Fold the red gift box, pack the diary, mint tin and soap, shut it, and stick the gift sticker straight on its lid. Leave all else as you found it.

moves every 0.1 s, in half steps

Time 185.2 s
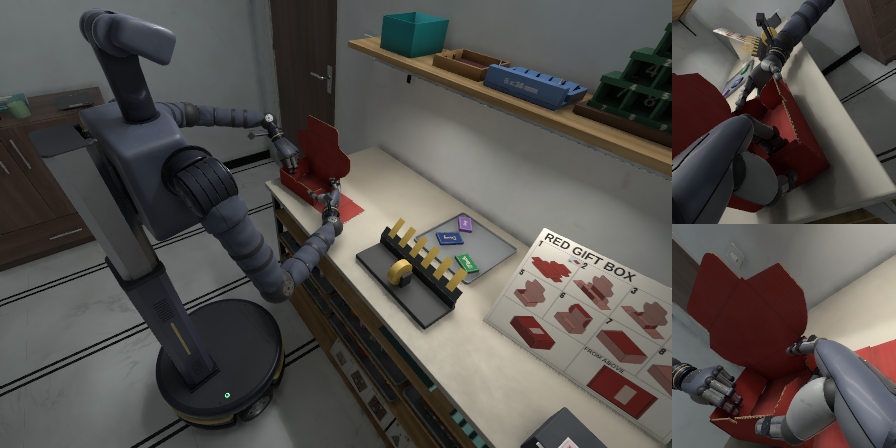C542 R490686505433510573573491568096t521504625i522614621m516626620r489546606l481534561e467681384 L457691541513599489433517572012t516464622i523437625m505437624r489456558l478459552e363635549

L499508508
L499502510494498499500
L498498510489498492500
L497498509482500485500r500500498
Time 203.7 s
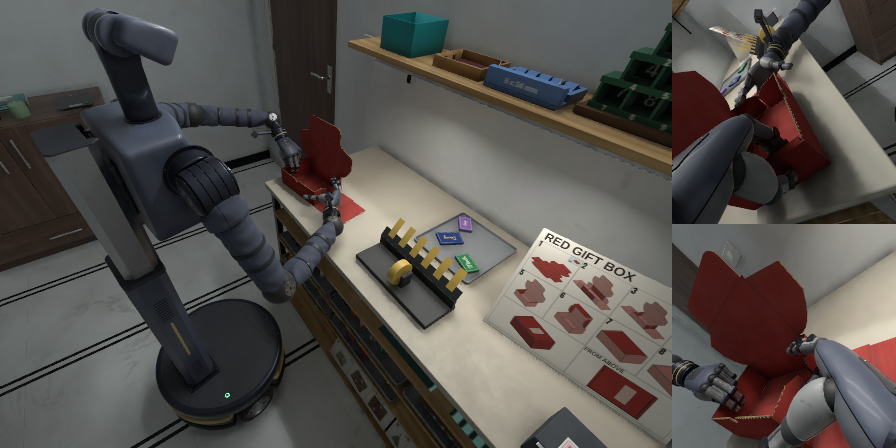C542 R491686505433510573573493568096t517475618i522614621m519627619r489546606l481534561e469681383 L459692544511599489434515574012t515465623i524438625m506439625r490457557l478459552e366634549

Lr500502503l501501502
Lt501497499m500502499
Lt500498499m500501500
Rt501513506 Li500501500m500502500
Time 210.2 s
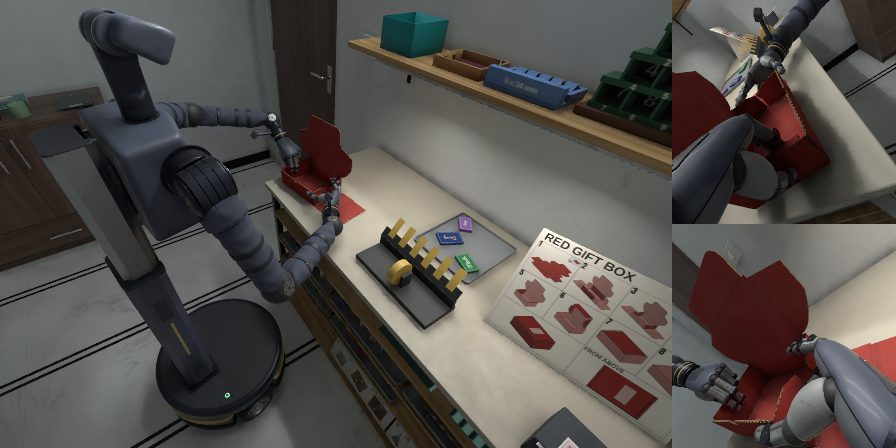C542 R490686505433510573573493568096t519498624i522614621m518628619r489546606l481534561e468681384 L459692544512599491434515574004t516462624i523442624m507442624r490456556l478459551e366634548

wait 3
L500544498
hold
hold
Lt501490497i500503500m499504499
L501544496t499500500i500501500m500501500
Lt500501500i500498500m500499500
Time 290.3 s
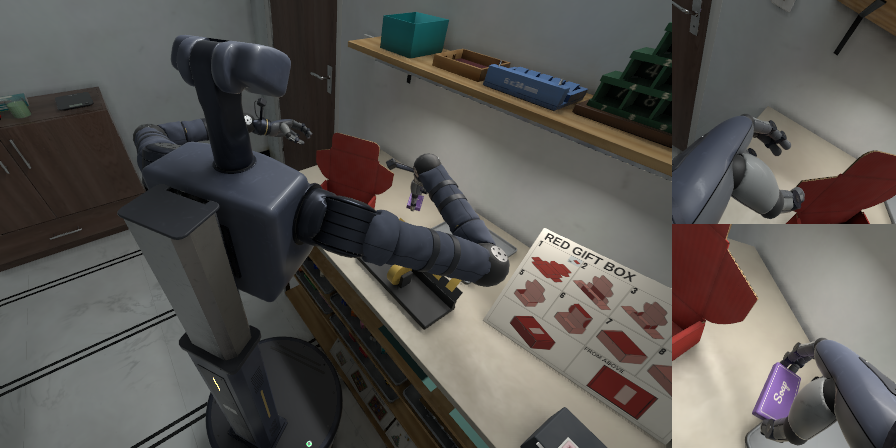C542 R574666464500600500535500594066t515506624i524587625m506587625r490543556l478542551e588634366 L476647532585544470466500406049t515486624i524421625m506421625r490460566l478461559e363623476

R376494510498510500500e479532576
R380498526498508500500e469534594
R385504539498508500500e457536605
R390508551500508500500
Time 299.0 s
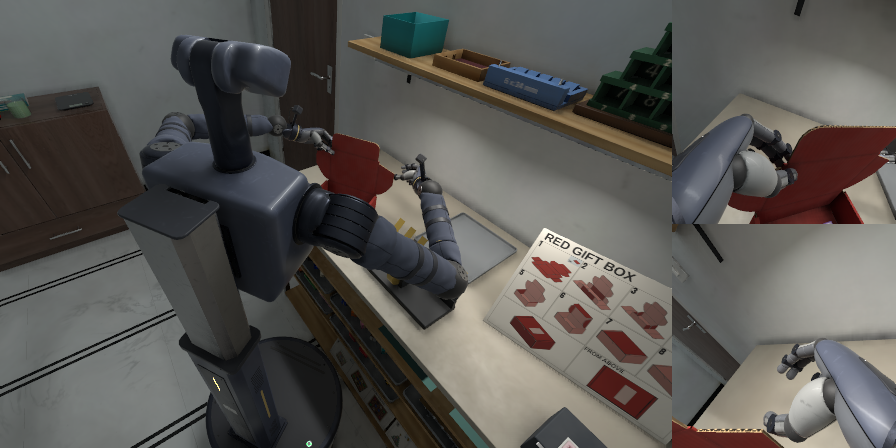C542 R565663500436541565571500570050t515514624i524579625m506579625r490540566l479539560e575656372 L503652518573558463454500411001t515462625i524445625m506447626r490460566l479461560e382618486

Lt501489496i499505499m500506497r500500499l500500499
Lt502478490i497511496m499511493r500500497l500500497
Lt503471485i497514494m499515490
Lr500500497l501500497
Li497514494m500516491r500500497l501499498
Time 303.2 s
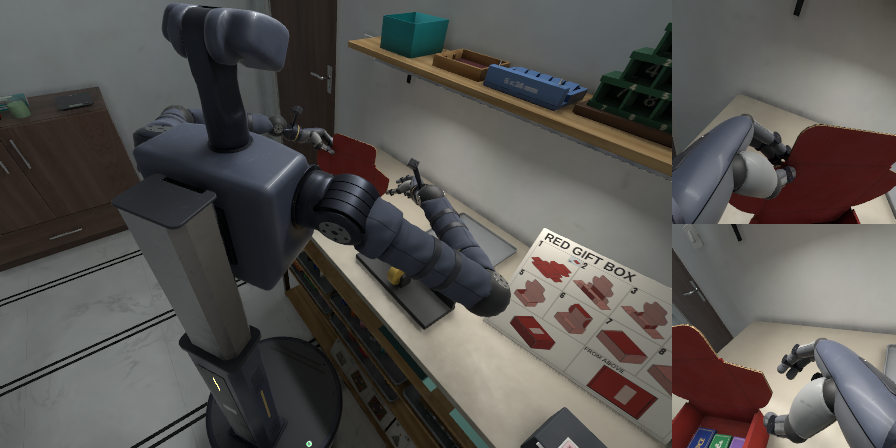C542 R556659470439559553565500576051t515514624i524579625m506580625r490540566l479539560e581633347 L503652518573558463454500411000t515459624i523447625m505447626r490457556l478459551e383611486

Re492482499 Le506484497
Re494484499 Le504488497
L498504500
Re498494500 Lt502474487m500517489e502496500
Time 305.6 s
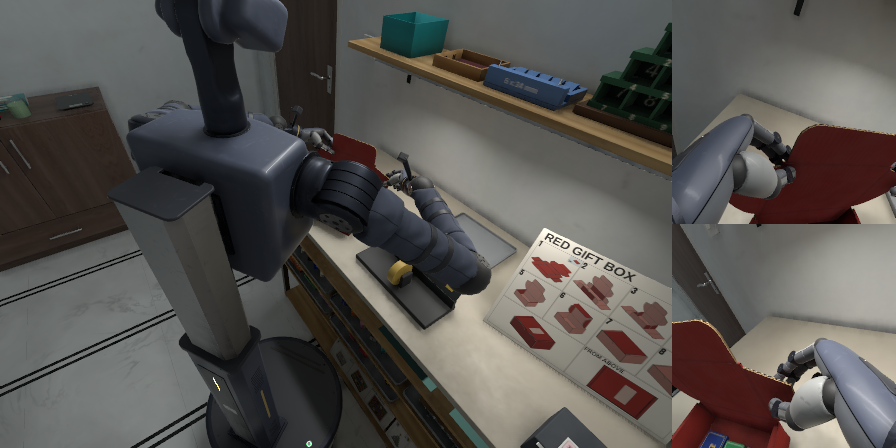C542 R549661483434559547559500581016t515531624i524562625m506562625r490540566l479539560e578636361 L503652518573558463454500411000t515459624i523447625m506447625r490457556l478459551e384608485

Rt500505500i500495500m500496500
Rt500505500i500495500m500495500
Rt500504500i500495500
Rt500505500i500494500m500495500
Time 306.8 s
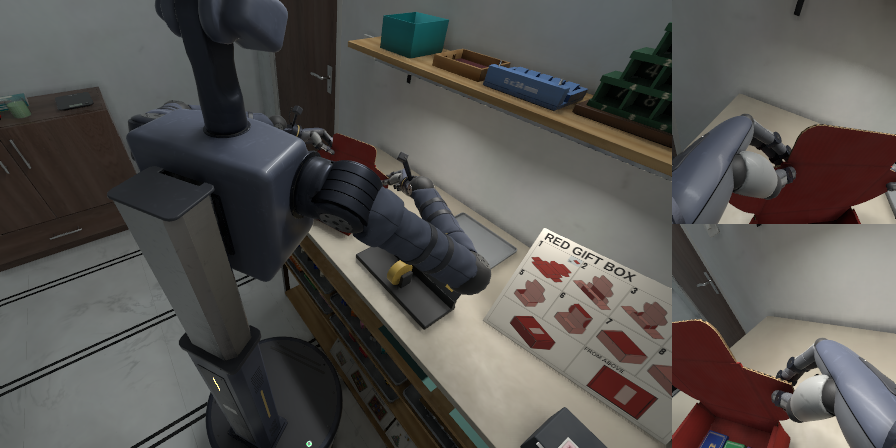C542 R549662483434559547559500581000t516541624i523553625m508552624r490540562l479540556e578636361 L503652518573558463454500411000t515459624i523447625m506447625r490457556l478459551e384608485

Rr500500497l500500498
Rr500500497l500500498
hold
Rm496485491r500501498l500501498
R500498498
hold
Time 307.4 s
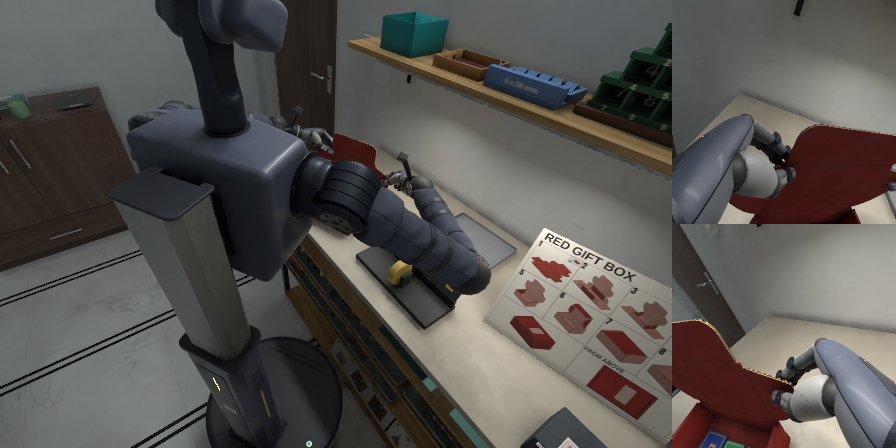C542 R549661483434559547559500581000t516541624i523553626m508552624r491541558l479541552e578636361 L503652518573558463454500411000t515459624i523447625m506447625r490457556l478459551e384608485

Rr499501499l500501499
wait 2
R500500500500514500500r500501499l500500499 L500506500t502471485i497514493m498519487
R500500502500528500500 L500508500t502470485i497515493m498520487
R503500506500532500500
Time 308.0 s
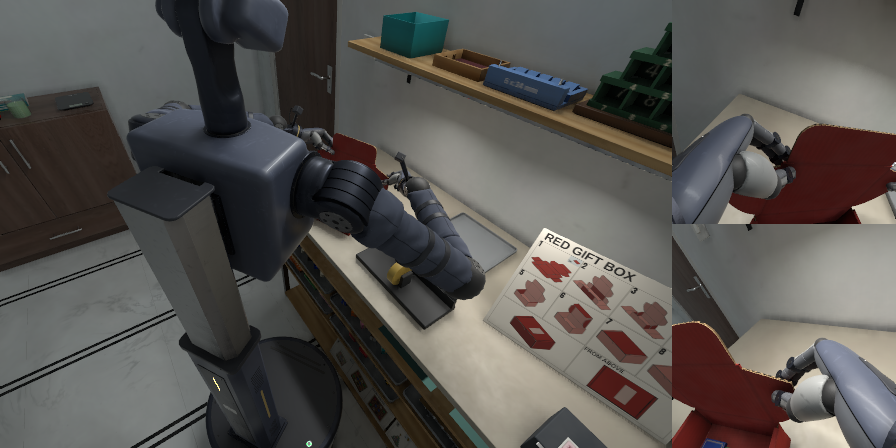C542 R549662483439559553566500575000t516541624i523553625m508552624r490542556l478541551e574640360 L503652518573558463454501411000t515459624i522447625m506448625r490457556l478459551e384608485

R506498511500532500500 L498508498
R508498513500526500500
R508500513500522500500
R505500507500520500500i496483492m497482490r500501499
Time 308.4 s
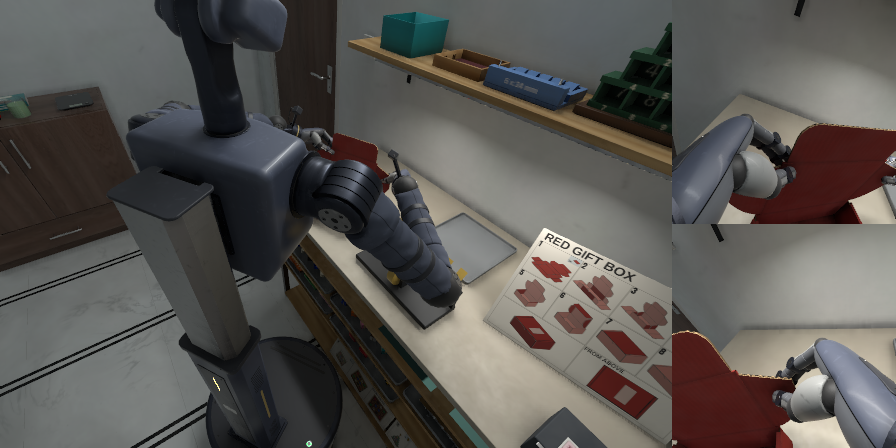C542 R550661486450559563578500562000t515541624i523552625m508553625r490542556l478541551e565650362 L503652518573557463454500411000t515459624i522447625m506448625r490457556l478459551e384608485

R498498500500524500500
R489498494500532498500
R480498489502538498500i493486494m498481489
R476498487502538500500e419546512
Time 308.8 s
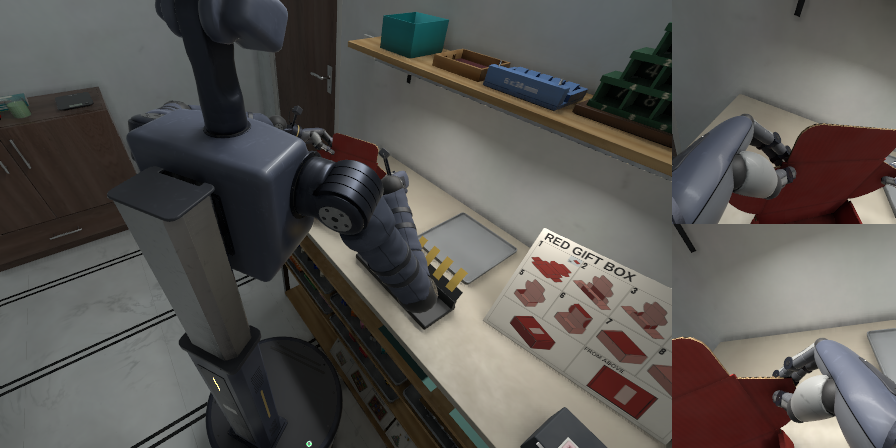C542 R550661485466559573591500542000t514541624i527551625m506554626r490543556l478541551e553659363 L503652518573558463454500411000t515459624i522447625m506448625r490457556l478459551e384608485

R474498490500534500500e428536517
R475500496500528500500t508531483i495483492m498480488e438528519
R478500499500522500500
R484502502
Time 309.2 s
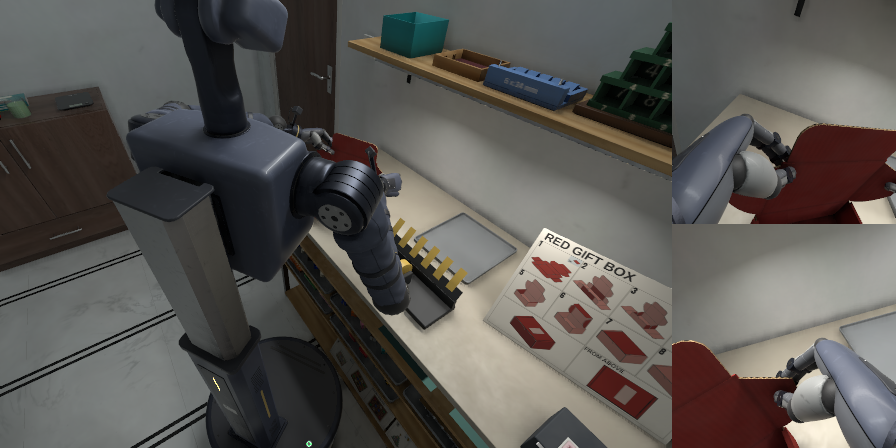C542 R547660483483559579598500521000t513542623i522553626m506554626r490543556l478541551e540665366 L503652518573558463454501411000t515459624i522447625m506448625r490457556l478459551e384608485

hold
Ri497482491
hold
R491502505500500502500
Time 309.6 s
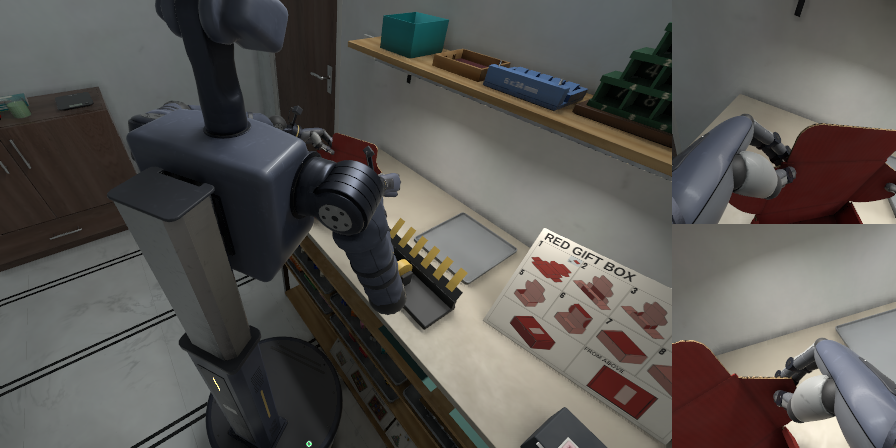C542 R547660483485559579598500519000t514542623i525552625m506554626r490543556l478541551e539665367 L503652518573558463454501411000t515459624i522447625m506448625r490457556l478459551e384608485

R481502505502510502500i495483492m498480487
R472502504504520501500
R464502505504528501500e450512528
R463502510502530500500t509530484i497481491e463506538
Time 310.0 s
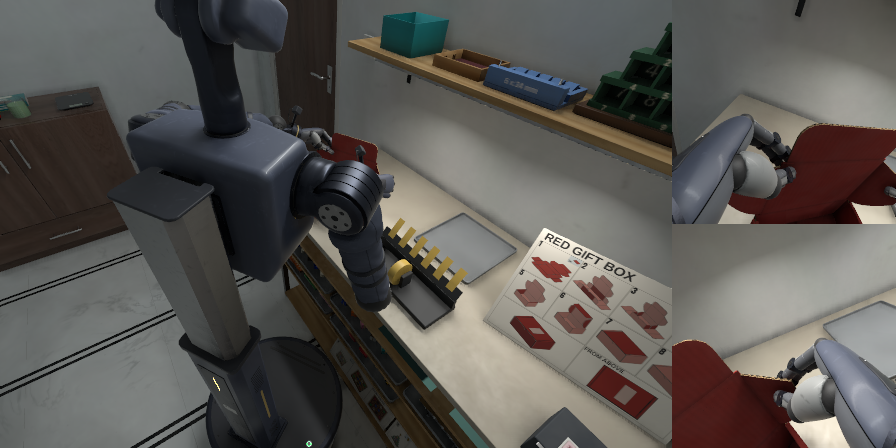C542 R543660483498557582600500502000t513542623i521553626m507554625r490543556l478541551e531667370 L502652518573558463455501411000t515459624i522447625m506448625r490457556l478459551e384608485

R463502512504530499500e472500545
R466502513504530501500e475498548
R468502515504530501500m498482490e479494552
R472502518504526499500e483490551
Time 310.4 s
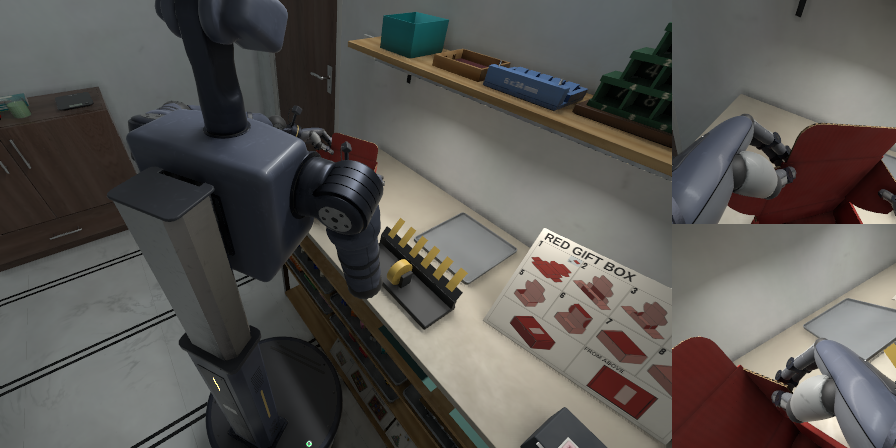C542 R538660485518555582598500478000t515540624i523553626m506552624r490543556l478541551e525667379 L502652519573558463455500411000t515459624i522447625m506448625r490457556l478459551e384608485

R473502520504522499500e478492546 L505508495
R477502520502516500500t506533482i496481491m499484491
R482502515502508500500
R486502512
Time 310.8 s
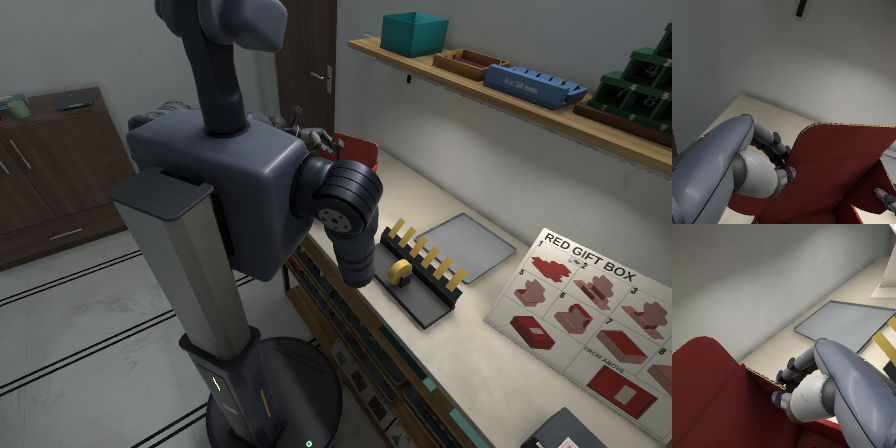C542 R536660486529553580594500466000t515540624i522554626m505552624r490543556l478541551e521666386 L502652519573558463455500411000t515459624i522447625m506448624r490457556l478459551e384608485

Ri497480490m500485491
L505508493
R491502507498492502500t505526488i498484493m500489494
R494502503500486502500t501509497i498494498m500496498
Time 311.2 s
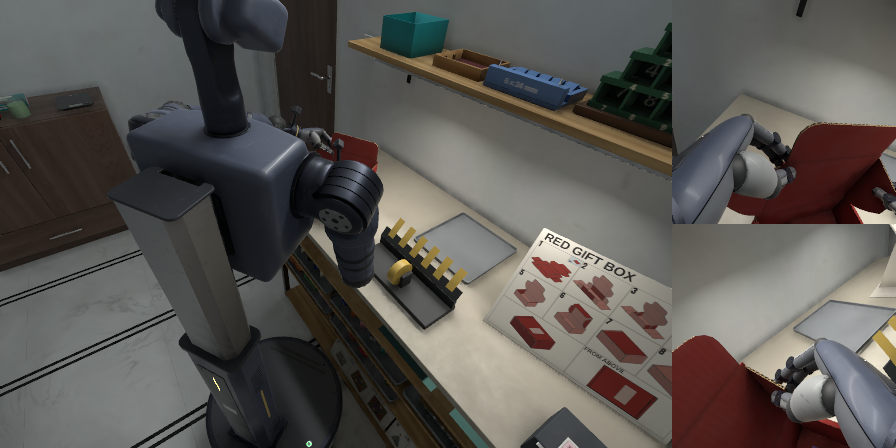C542 R536660487528553580594500467000t516540624i524555626m504552624r490543556l478541551e521666387 L502652519573558463455500411000t515459624i522447625m506448624r490457556l478459551e383608485

R502500498500478500500t499499500i498500500m500501500
R509500491500472500500t499498500i498501500m500502500e559500461
R519502481500466500500t499497500i499502500m500503500e577496446
R537502464498454500500t499496500i498503500m500504500e601486414 L507506495
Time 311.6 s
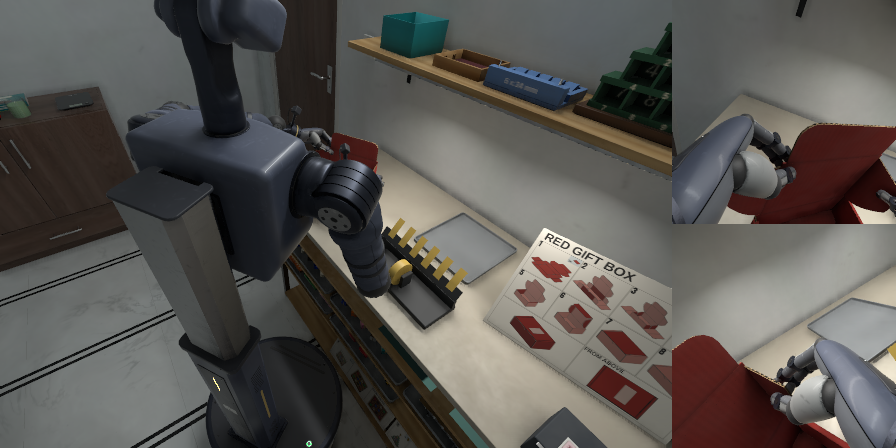C542 R538660484511553584599500487004t515537624i522558627m504555625r490543556l478541551e531666379 L502652519573557463455501411000t515459624i522447625m506448624r490457556l478459551e384608485

R554500454498442500500t500488500i500512498m501514500r500498504l500500503e627466388
R567496464498436500500t500481500i500516499m501521500r500499503l500499503e647436389
R574498481496434501500t500481500i501519499m501520501r500498507l501498506e650408409
R575500501496434499500i501512500r500499504l500499504e643386438
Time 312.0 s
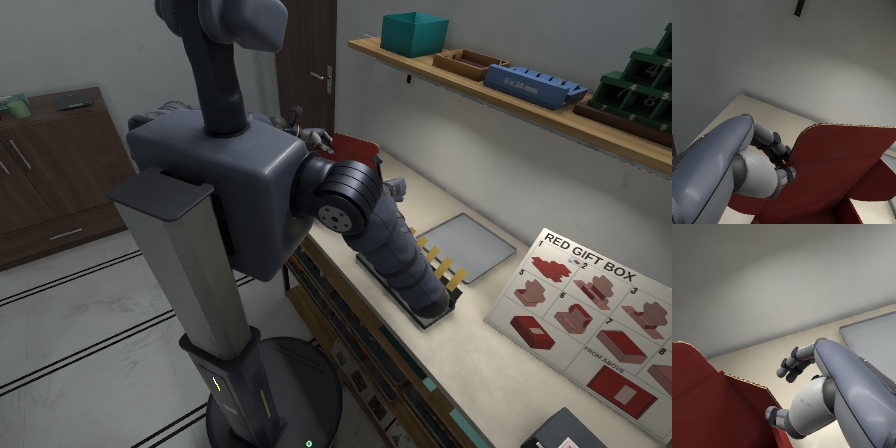C542 R549660477478555581596500527039t515520624i522573626m505575625r490541560l478540554e559654358 L503652518573557463454500411000t515460624i522447625m506448624r490457556l478459551e384608485

R573502517496436499500i501506500l500500503
R560502534496444501500m501501500r500500502l500500502
R545502544498454500500r500500502
R534504550500460500500i501500500r500500502
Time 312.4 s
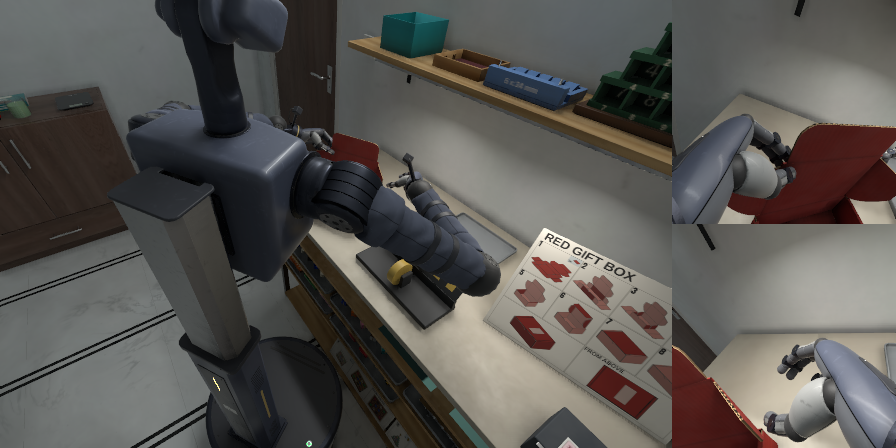C542 R560661484445556562575500566050t515515624i523579626m506579625r490540564l478540558e580632357 L503652518573557463454500411000t515460624i522447625m506448624r490457556l478459551e384608485

R527500534502476500500r500500502l501500501
hold
R504502501500498500500 L499506496
Rl500499501
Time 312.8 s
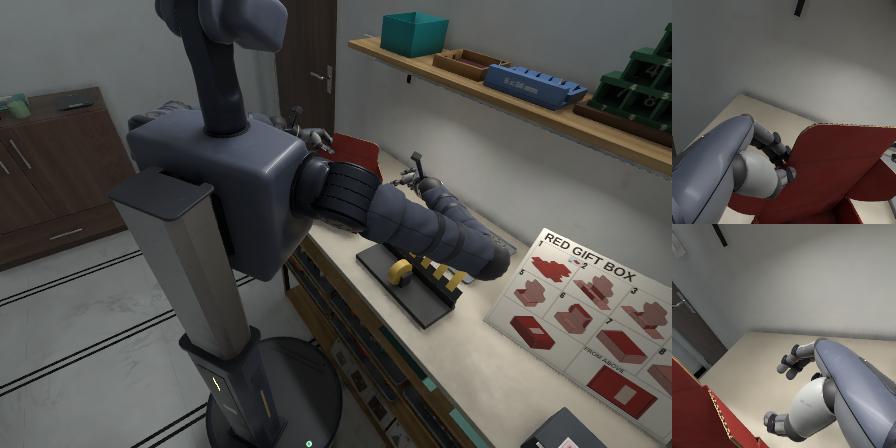C542 R563661487441556558570500572050t515514624i524579626m506579625r490540566l479540559e584625362 L503652518573557463454500411000t515460624i522447625m506448624r490457556l478459551e384608485

Lt500470485m498519488
hold
hold
R498502502
hold
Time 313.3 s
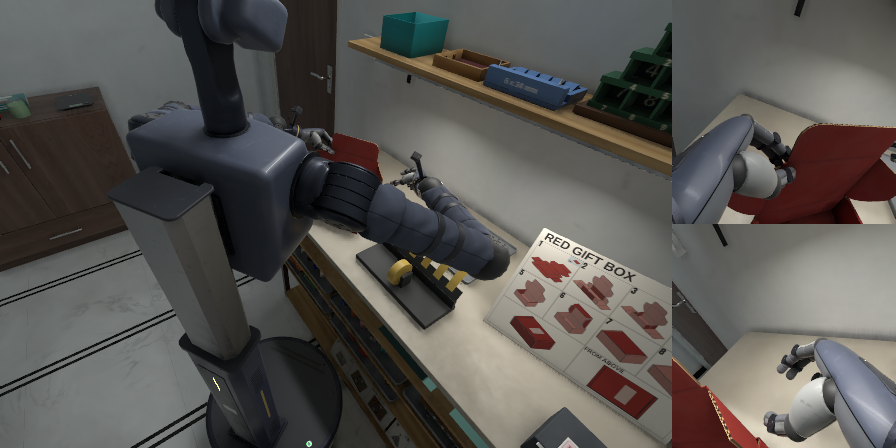C542 R562661487441556558570500572050t515514624i524579626m506579625r490540566l479539560e584625362 L503652518573557463454500411000t515460624i522447625m506448625r490457556l478459551e384608485

R500502502
hold
hold
R482502501502498502500
R465504499505494505500
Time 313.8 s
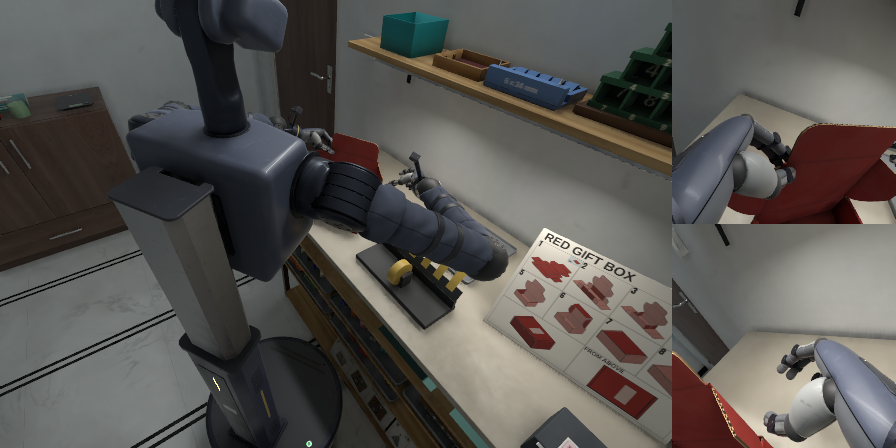C542 R560661487439555558569500572050t515514624i524579626m506579625r490540566l479539560e584626363 L503652518573557463454500411000t515460624i522447625m506448624r490457556l478459551e384608485

R462504500
R467500499
R467500497500494500500
R465498497500488500500
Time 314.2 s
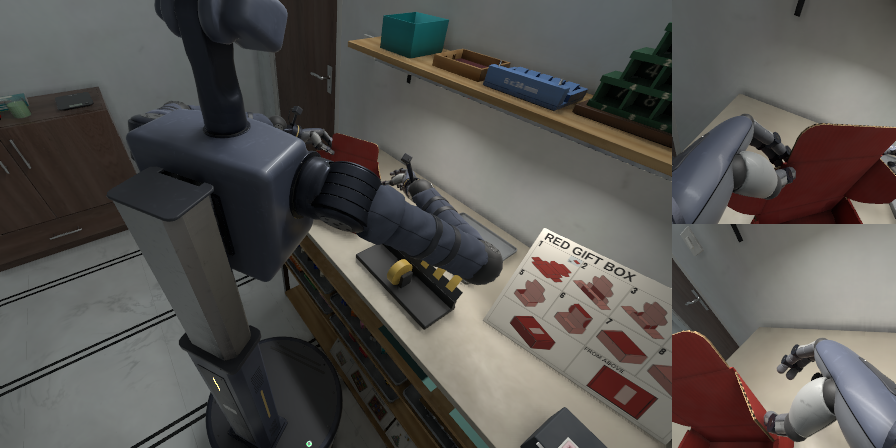C542 R552661486436553556566500575049t515515624i524579626m506579625r490540566l479539560e582629363 L503652518573557463454500411000t515460624i522447625m506448624r490457556l478459551e384608485

R464498503500484500500t500499500
R461498508500482500500
R462500514500482500500e513470536
R466500519500482500500t501498500e514464542
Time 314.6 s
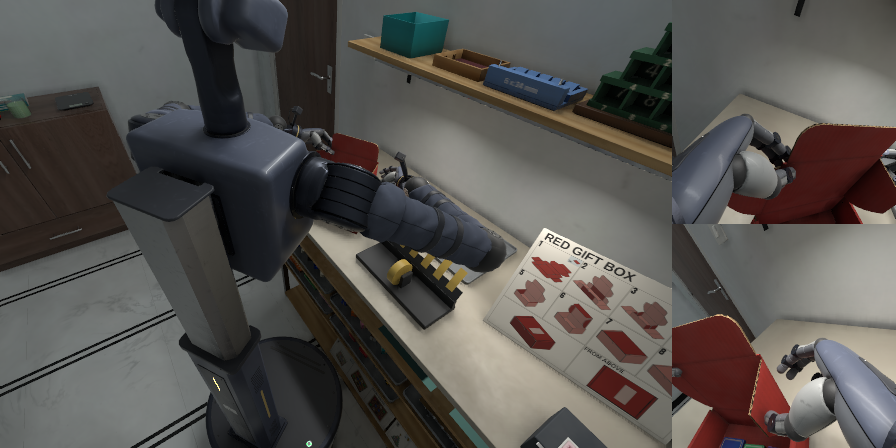C542 R545661488430553548557500582049t514516624i524579626m506579625r490540566l479539560e584625367 L503652518573557463454500411000t515460624i522447625m506448624r490457556l478459551e384608485

R473500522500482500500e511466545
R477500520498486500500t501498500e508470539
R486500512498492500500e504480526
hold
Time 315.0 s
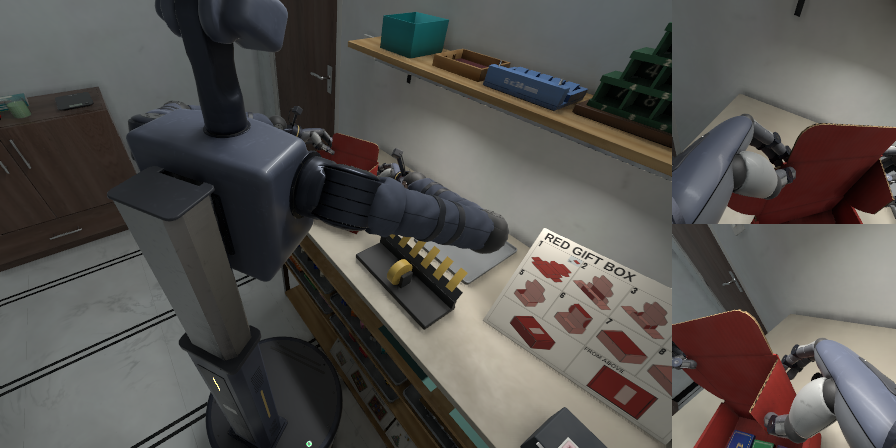C542 R540661491426553541548500588051t514514624i524579626m506579625r490540566l479539560e586618375 L503652518573557463454500411000t515460624i522447625m506448624r490457556l478459551e384608485

hold
Rt502499501
hold
R498502502t501504500i500496500m500496500
R489504508t501512500i500488500m500488500
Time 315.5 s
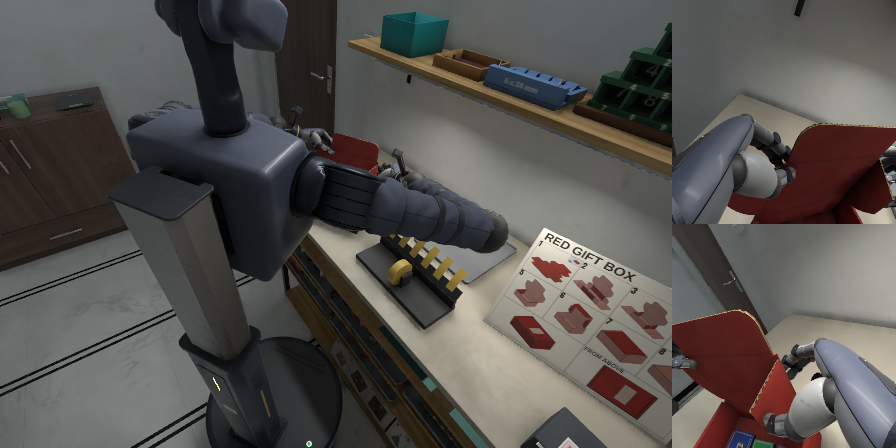C542 R540661491426553541548500588050t515513625i524578626m506578625r490540566l479539560e586618375 L503652518573557463454500411000t515460624i522447625m506448624r490457556l478459551e384608485

R478506515t500512500
R477504520t500511500i500498500m500494500
R479504521t501505499i499496499m500498499
R485502518t502516495i498490497m499492496r500500498l501501498
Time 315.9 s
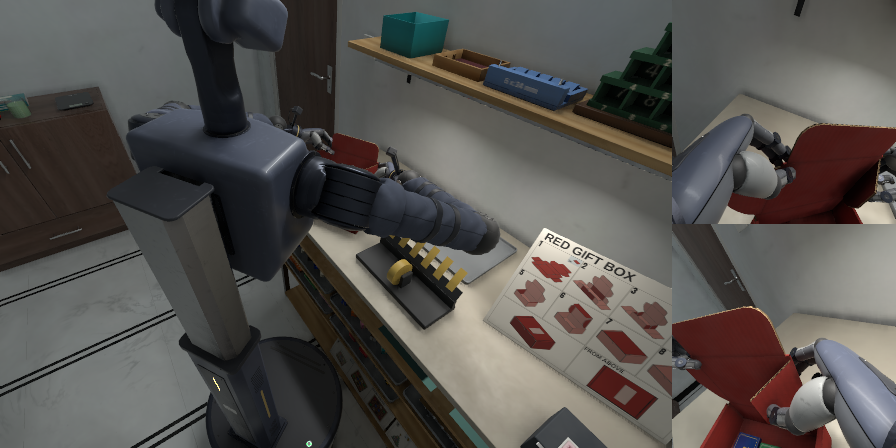C542 R536662494426553541548500588031t514524625i524571626m506569625r490540566l479539560e584623378 L503652518573557463454500411000t515460624i522447625m506448625r490457556l478459551e384608485

R490502514t502513496i499491498m500494497r500500497l501500497
Rt501510498i500493499m500494499
R496500503i500494499m500495500r500500497l500500497
Rt500506499i499492499m500494500
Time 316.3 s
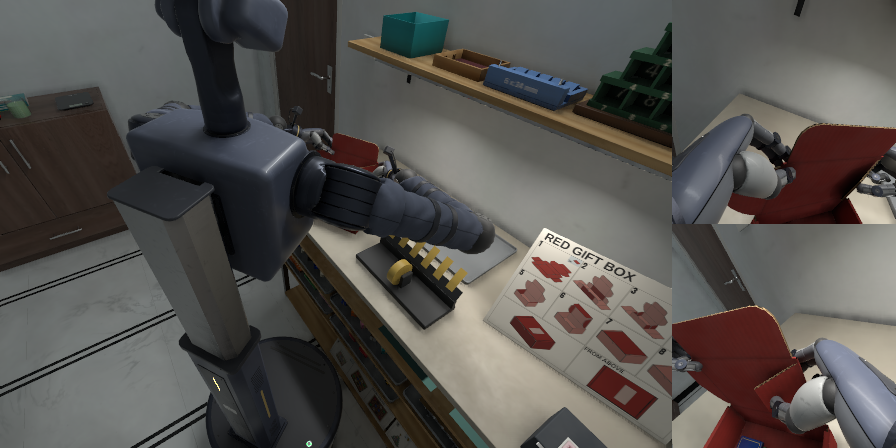C542 R534662496426553541548500588016t515533622i523564624m506563623r490540563l479539557e583624380 L503652518573557463454500411000t515460624i522447625m506448624r490457556l478459551e384608485

Rt500509498i499492499m500494499r500500497l500501498
Rt500510498m500495499l500501498
Rt500501500i500497500m500499500r500500497l501501498
Rt499496501i501499500m500501501r500501498l500501498 Lm499518489
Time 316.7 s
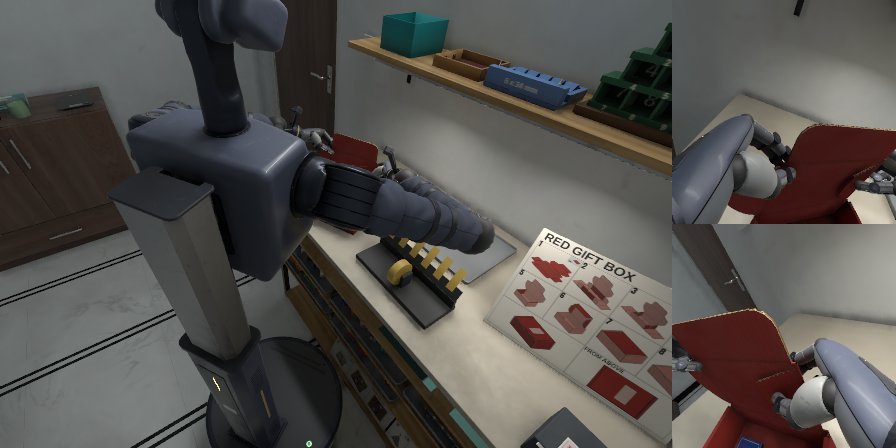C542 R534662496426553541548500588006t515537622i523559624m506558623r490540559l479540554e582624380 L503652518573557463454500411000t515460624i522447625m506448625r490457556l478459551e384608485

R499500504t500502499i500495499m500497500
R499500510t501514495i499491497m499493497r499502499
R500502514t501510497i499495498m500496498l500501499
R502502514t501510497i499496498m500497499r500501499
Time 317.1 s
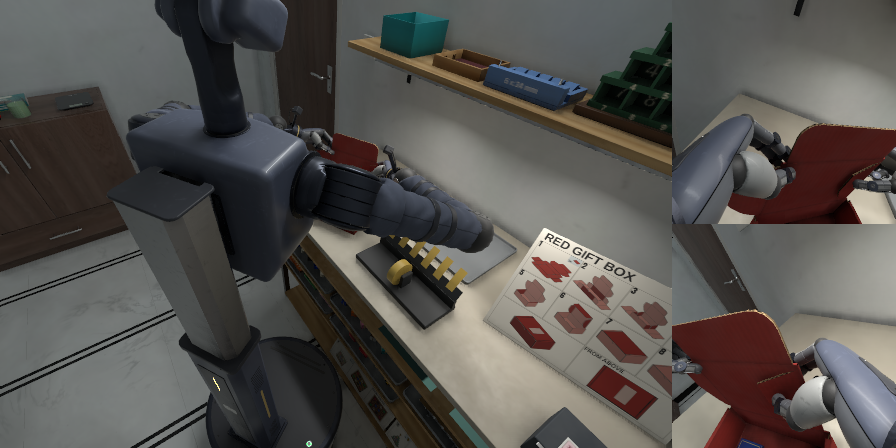C542 R534662497426553541548500587004t514537622i523556624m506555623r490542558l478541552e582624381 L503652518573557463454500411000t514460624i522447625m505448625r490457556l478459551e384608485

R501502510t502513496i499494498m500496499r500501498l500501499 Lm500517490
R499502506t502516494i499492497m500494497l500500499
R499502504t503518492i499491496m499493496
Rt503521491i498488495m499489495
Rt503522491i498487496
Rr500500501
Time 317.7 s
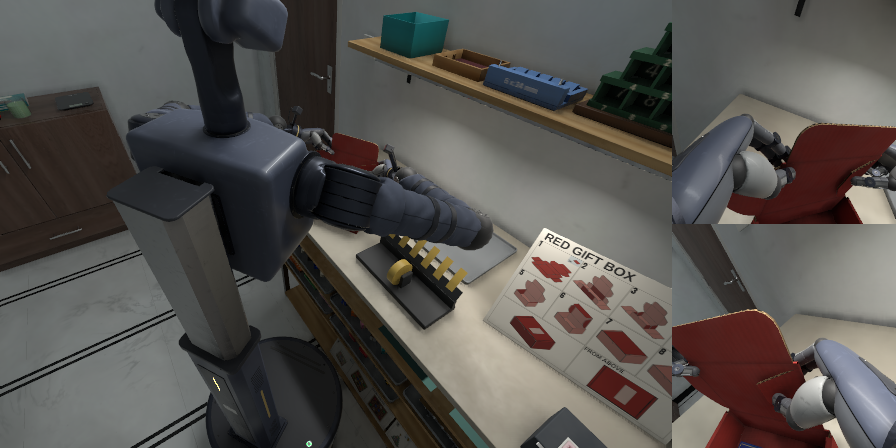C542 R535662499426553541548500588003t514537622i523556624m506555623r490543556l478542551e582623382 L503652518573557463454500411000t514459624i522447625m505448625r490457556l478459551e384608485

Rt503524490i498487495m500489495 Lt501472487m500516491
Rt503525489i497486494m500488494 Lt500486495i499507497m500508496
Rt504526488 Lt500501500i500499500m499500500
R496504503t504527487m498488493r500500499 L488510504t500501500i500498500m499498500
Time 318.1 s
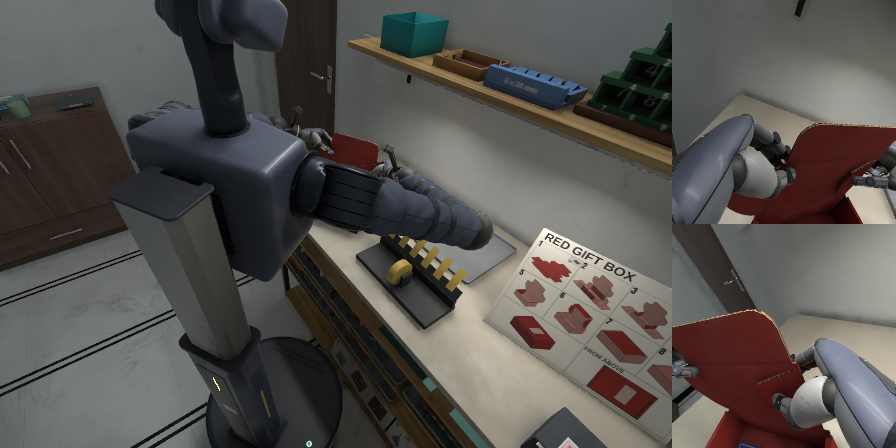C542 R535662499426553541548500587003t515537622i522555624m508554623r490543557l478542551e582623382 L503652518573558463454500411000t515461624i522446625m504447625r490457556l478459551e384608485

L468512513498502500500t500502500i500497500m500497500
L453516521498504498500t499503500i500497500m500497500
L453522521497504494500t500509500i500491500m500491500r500502502l500501502
R500504500 L460534516497502492500t500509500i501491500m501491500r500503504l500501503
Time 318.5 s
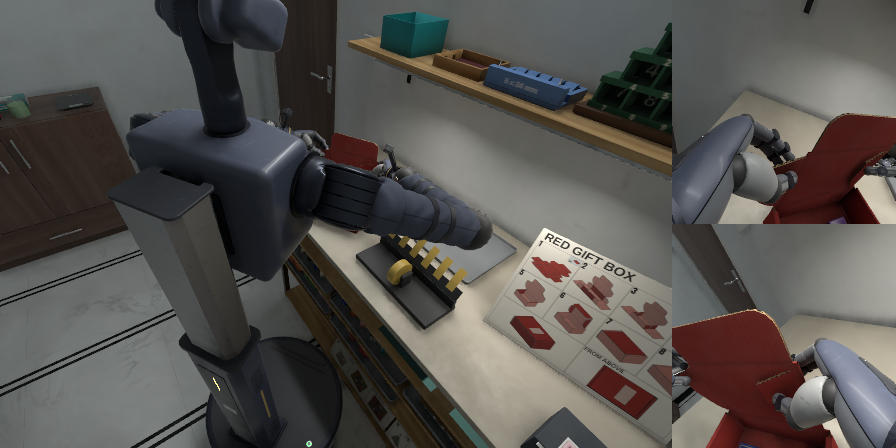C542 R534662499426553541548500588003t514538622i522556625m505555623r490542556l478542551e582624383 L493657522573555460453499412012t514467624i522439625m504440625r490458557l478459552e379614482

Ri499485493m500487492r500501500 L469542511495500491500i501494500m502492500r500502507l501502506
R502504500500500500500 L481536507495500493500l500500504
R500504500 L492518503i501499500r500500503l500500502
Rt501520492i497490496m496491495r499500499 L500504502502500498500r500500502l500500502
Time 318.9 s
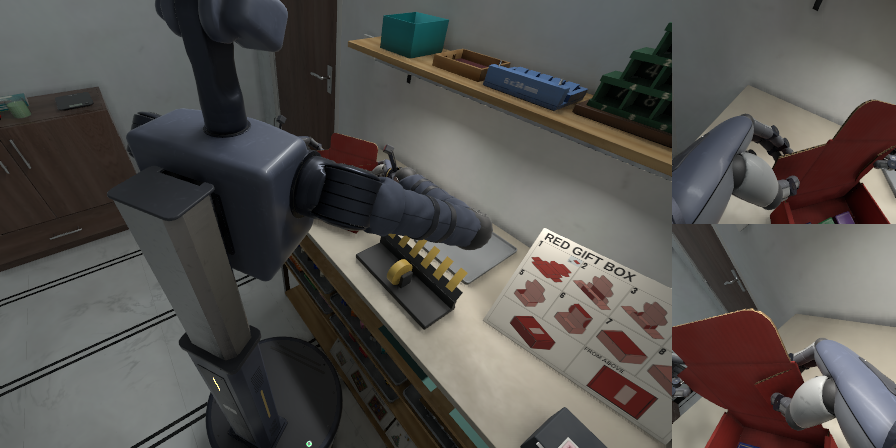C542 R535662499426553541548500588003t516537622i525555624m509554623r490543556l478542551e582624383 L490662523575551459452499412022t515471624i524435625m506435625r490459563l478460556e378623477

Rt501521491i496490496m496490495 L500500500r500500502
Rt501524489i496488495m496488494 Lr500500502
Rt502527487i496486493m498487492 Lr500500502l501501502
Lt500496500i500504500m500505500
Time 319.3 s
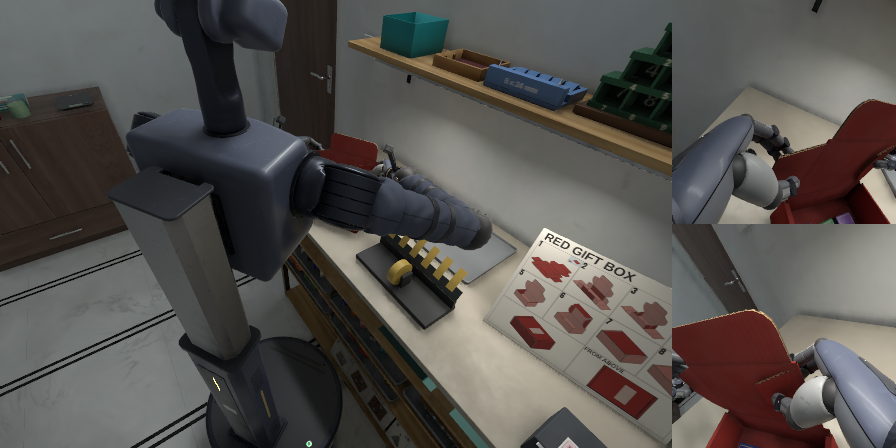C542 R534662499426553541548500588002t515537622i524555624m502554623r489543556l478542551e582624383 L490662523576551459452500412022t515472624i524435625m506435625r490459566l479461559e378624477

Rt503529487i496483493m502485492 L502500500
R504504499 Lt500496500m500505500
Lt500496500i500504500m500505500
Lt500496500m500505500
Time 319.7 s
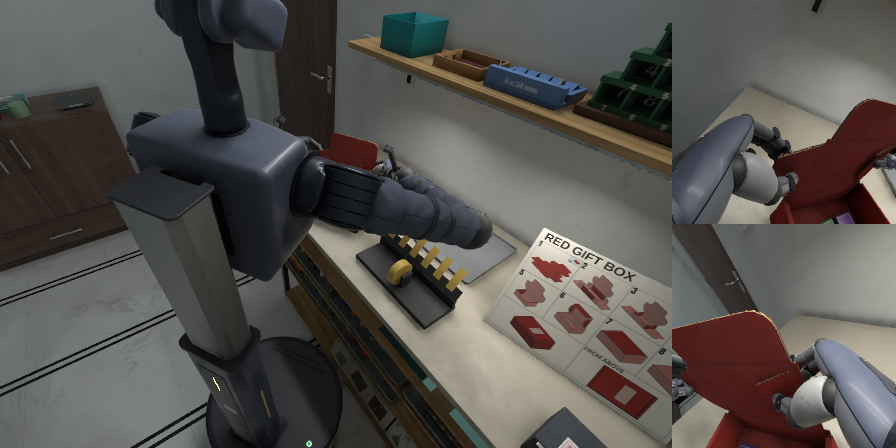C542 R534662499426553541548500588002t514537623i523555625m501553623r489543556l478542551e582623383 L490662523576551459452500412011t515466624i524440625m506442625r490459566l479461559e378624477

Lt500496500i500504500m500505500
Lt500496500i500504500m500505500
Rt503529486i497483492m504485491 Lt500496500i500504500m500505500
Lt500496500i500504500m500504500
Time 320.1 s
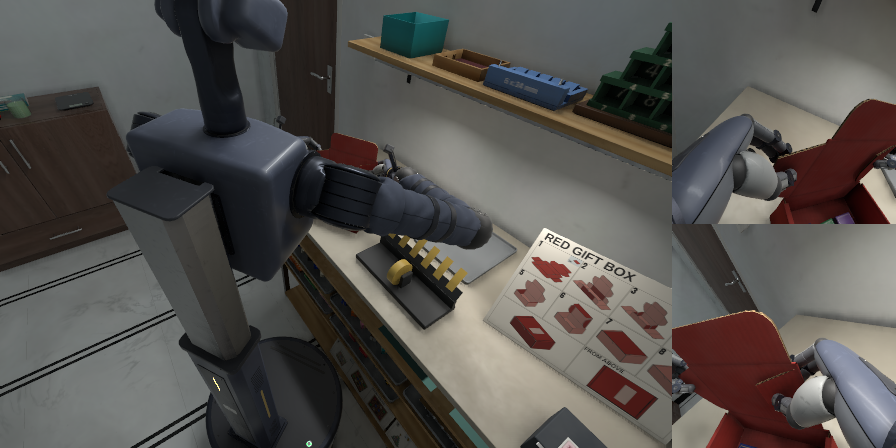C542 R535662499426553541548500588002t515537623i524555625m503554624r489543556l478542551e582623383 L490662523576551459452500412001t515462624i524444625m506447626r490459566l479461559e378624477

R502504498 Lt500496500i500504500m500500499
Lt500501500i500505500m500499499
R500502500 Lt501491497i499503499m500506498r500500499
Lt503477490i497509495m499513494r500500497l500499498
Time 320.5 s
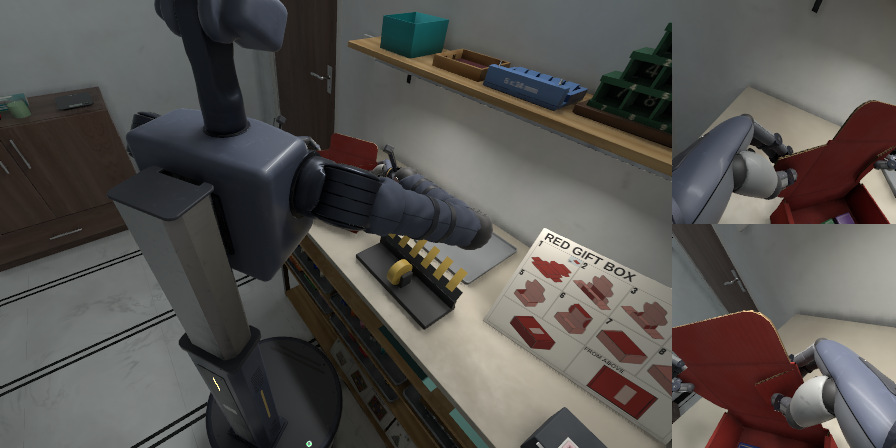C542 R535662499426553541548500588002t515537623i524555625m505554624r489543556l478542551e582623383 L490662523576551459452500412000t515461624i524446626m507448625r490459566l479461559e378624477

Lt505465482i496515492m498517491l501500497
Lt505465481i496516492m498517490r500500497l501500497
Lm497517490r500500497l501500497
Li494515493r500500497
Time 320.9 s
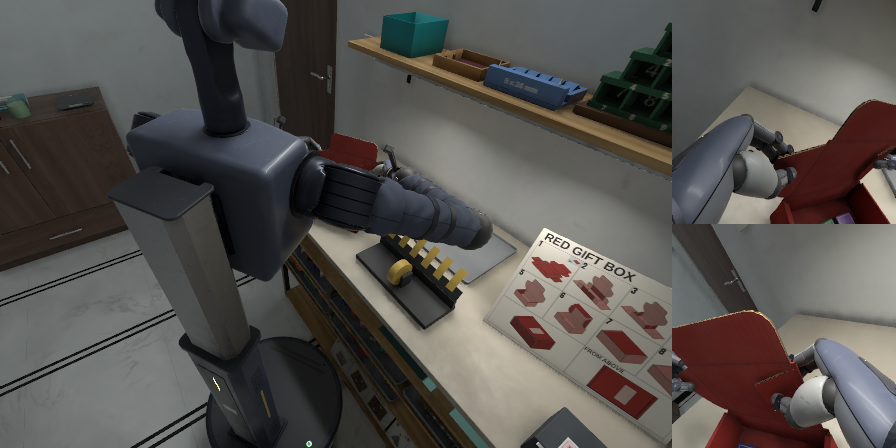C542 R535662499426553541548500588002t515537623i524555625m505554624r489543556l478542551e582623383 L490662523576551459452500412000t516460624i525447625m506449625r490460562l479461556e378624477

Rt501529486m500485492 Lr500500497l500500498
Lr500500497l500500498
hold
R500504500m502484490 L500500500r500499498l500499498
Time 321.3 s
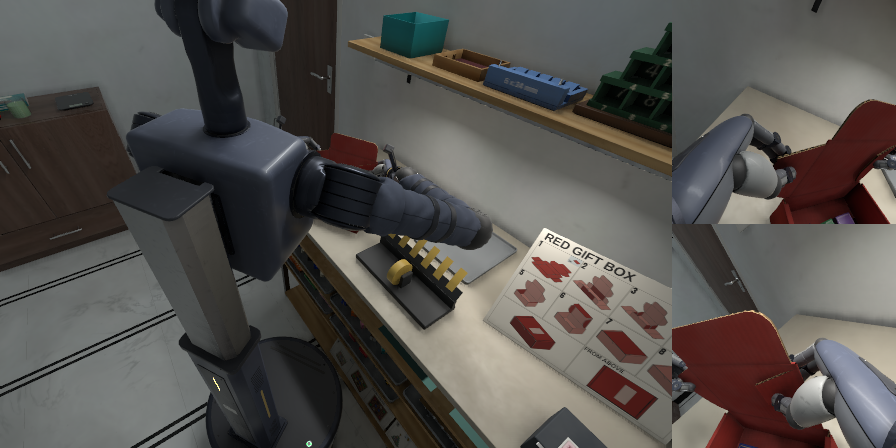C542 R535662499426553541548500588002t515537623i524555625m502553624r489543556l478542551e582623383 L490662523576551459452500412000t515460624i522447625m507449625r490460559l479461553e378624477

hold
hold
Rt500529487m500485491 Lm498518489r499499498l500499499e501510496
Le502526488
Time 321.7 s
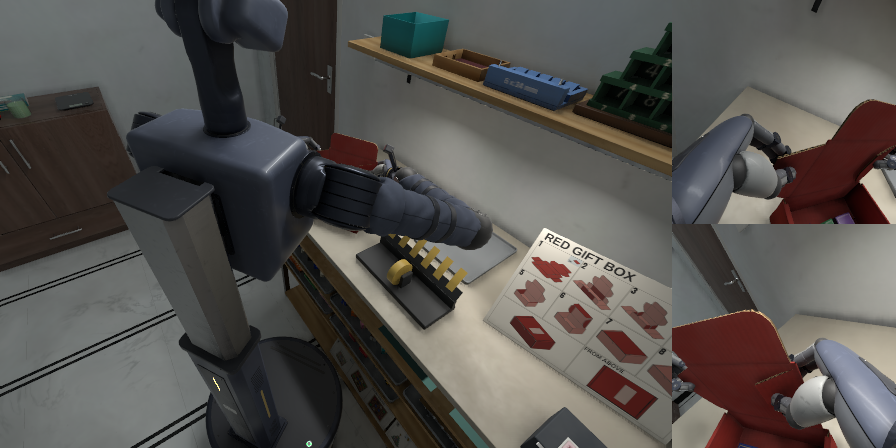C542 R535662499426553541548500588002t515537623i524555625m506554624r489543556l478542551e582624383 L490662523576551459452500412000t515460624i522447625m506449625r490458557l479459552e378624477

Le506534483
L500500500t505467482r500498499l500499499e509538480
Le511540478
Le513540478
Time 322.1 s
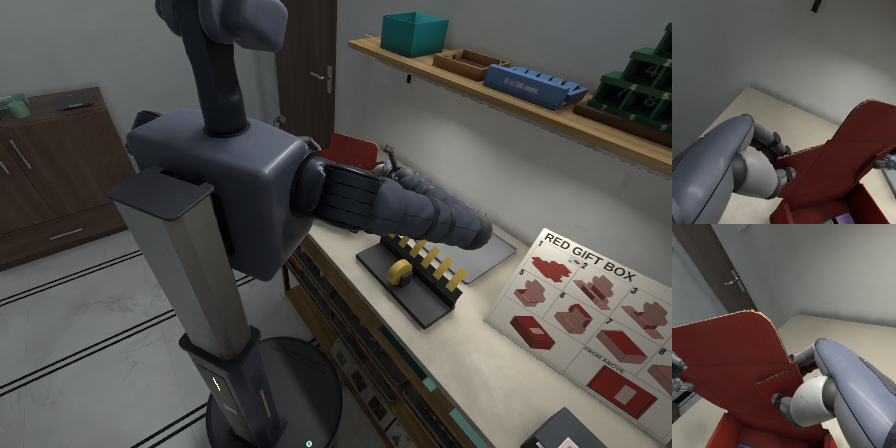C542 R535662499426553541548500588002t515537623i524555625m506554624r489543556l478542551e582624383 L490662523576551459452500412000t515460624i522447625m505449625r490457556l478458551e379632472

Le515538478
hold
hold
hold
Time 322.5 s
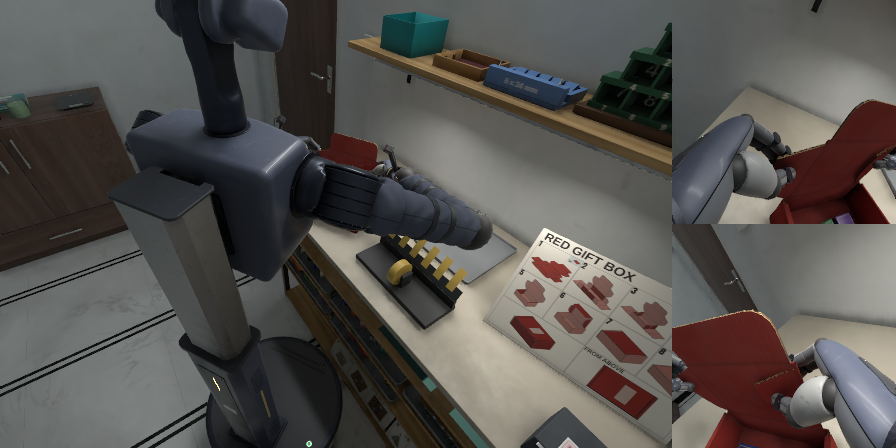C542 R535662499426553541548500588002t515537623i524555625m506554624r489543556l478542551e582624383 L490662523576551459452500412000t515460624i522447625m505449625r490457556l478458550e381637470

Rt500529486i496482491 L495502497498484502500e481496495
L491502493499470504500t504467483m499518489
L490502489501466504500
Ri504484493 L492500489502466502500e485530466
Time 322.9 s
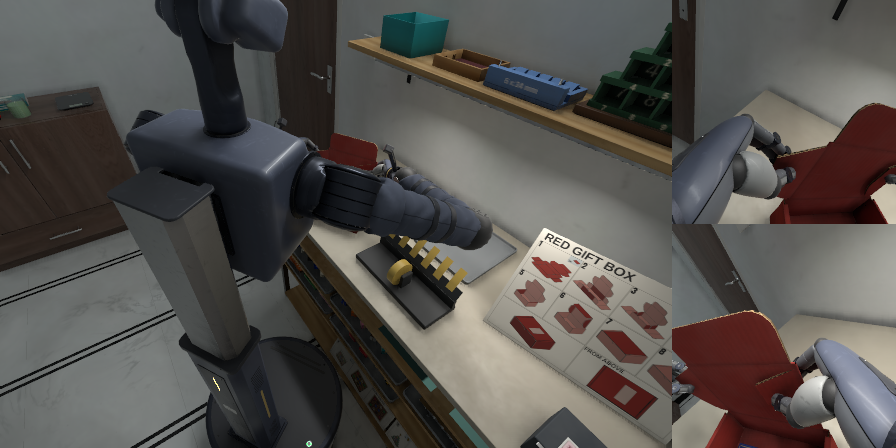C542 R534662499426553541548500588002t515537623i517554624m505554624r489543556l478542551e582624383 L489662522581553475470500404000t514460624i522447625m506448625r490457556l478458550e376636468

L494500489500464500500e508566442
L496500486500460500500
Rt497526488i495486493m499487492 L497500482500456502500
Rt497529486i493485492m499486491 L497500478500454502500i498514494m498520487
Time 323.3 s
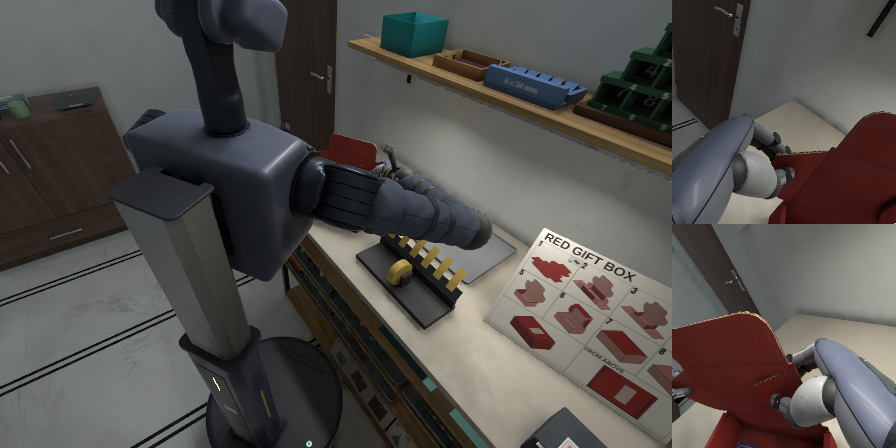C542 R534662499426553541548500588002t516536624i526553624m508553624r489543556l478542551e582624383 L488662520584554500500500400000t513459624i522448625m506447626r490457556l478458550e380651454

Rt498530486m498487492 L498500474498454500500
Ri493485493m497488493 L504500471498456500500
Rt498530486 L507500469500456502500t506469483i498513493m498523485
R500500500t499531485 L513500468500458502500e579538434
